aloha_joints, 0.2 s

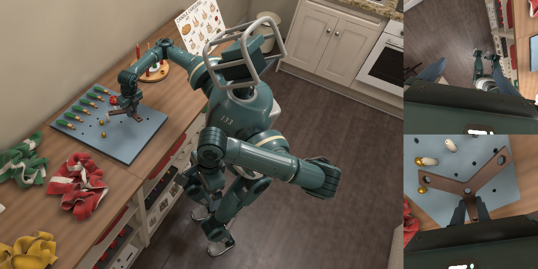R joints 45 75 -44 121 -98 98 109, 365 -345 111, 0 -1 -100, -93 -38 0, 25. L joints -5 133 38 98 -41 106 -147, 333 303 449, 0 0 -100, 0 -100 0, 110. Torso joints 427. Base. Camera 581 668 1232, -32 -54 -78, -90 43 8
[-0.093, 2.327, 0.661, 1.713, -0.712, 1.844, -2.570, 1.00, 0.783, 1.301, -0.765, 2.105, -1.719, 1.704, 1.895, 0.23, 0.427, 0.000, 0.000, 0.000]

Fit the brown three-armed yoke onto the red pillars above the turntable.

[-0.092, 2.326, 0.661, 1.714, -0.712, 1.844, -2.570, 1.00, 0.724, 1.512, -0.726, 2.126, -1.610, 1.603, 1.880, 0.00, 0.427, 0.000, 0.000, 0.000]
